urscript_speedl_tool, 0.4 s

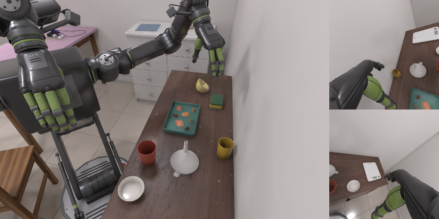R -242 283 344, 0 100 0, 50 0 -86, 96, tips 15 -12 123, 21 106 124, 4 106 125, -13 107 122, -28 104 102. L 133 313 600, 0 100 0, -50 0 86, 96, tips 15 12 123, 23 -106 124, 6 -106 125, -10 -40 71, -22 -38 64. Camera 660, -1 65 76, 100 2 0

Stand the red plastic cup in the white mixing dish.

speedl(in_tool([0.000, 0.000, 0.000, 0.00, 0.00, 0.00]), a=5) # right
rq_move(0) # right
set_thumb([0.000, 0.000, 0.000]) # right
set_index([0.000, 0.000, 0.000]) # right
set_middle([0.000, 0.000, 0.000]) # right
set_ring([0.000, 0.000, 0.000]) # right
set_little([0.000, 0.000, 0.000]) # right
speedl(in_tool([0.053, -0.004, 0.045, -0.01, 0.02, 0.22]), a=5) # left
rq_move(14) # left
set_thumb([0.000, -0.017, 0.003]) # left
set_index([0.002, 0.020, 0.003]) # left
set_middle([0.001, 0.013, 0.000]) # left
set_ring([0.000, -0.003, -0.010]) # left
set_little([0.000, -0.001, -0.007]) # left
